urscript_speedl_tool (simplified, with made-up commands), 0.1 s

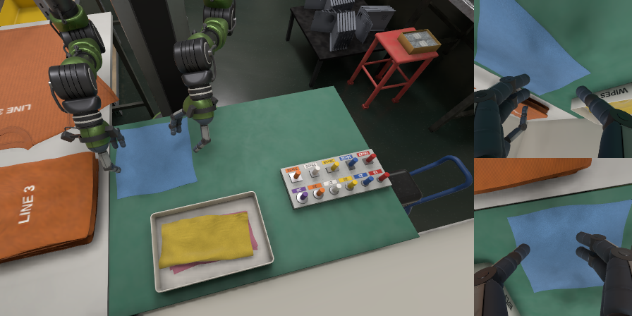R -350 615 325, 0 100 -1, -17 1 98, 65, tips 0 -42 146, 12 41 147, -12 40 147. L -148 598 375, -43 86 -28, 74 16 -65, 66, tips 0 42 146, 12 -40 146, -12 -41 147. Base. Camera 707, 0 89 46, 100 0 0

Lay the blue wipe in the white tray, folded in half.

right: speedl(in_tool([0.022, 0.036, 0.024, 0.04, 0.02, -0.11]), a=5)
right: rq_move(122)
right: set_thumb([0.000, 0.000, 0.000])
right: set_index([0.000, 0.000, 0.000])
right: set_middle([0.000, 0.000, 0.000])
left: speedl(in_tool([0.011, -0.053, 0.062, 0.01, 0.68, 0.79]), a=5)
left: rq_move(122)
left: set_thumb([0.000, 0.000, 0.000])
left: set_index([0.000, 0.000, 0.000])
left: set_middle([0.000, 0.000, 0.000])
set_base([0.000, 0.000, 0.00])
